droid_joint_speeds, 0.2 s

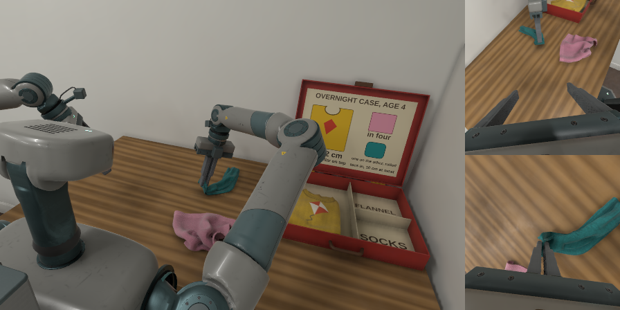R joints 117 18 -114 81 -48 75 18, 629 -31 51, -14 20 -97, 55 -80 -25, 6. L joints 146 66 -110 131 120 -68 14, 446 225 190, 32 -42 -85, -79 -62 1, 128. Torso joints 458. Base. Camera -207 -337 651, 85 21 -48, 27 -96 6

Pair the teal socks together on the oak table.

[-0.25, 0.20, 0.17, -0.19, 0.25, 0.07, -0.32, 0.95, 0.00, -0.01, 0.00, 0.00, 0.00, 0.00, 0.00, 0.00, 0.000, 0.000, 0.000, 0.00]
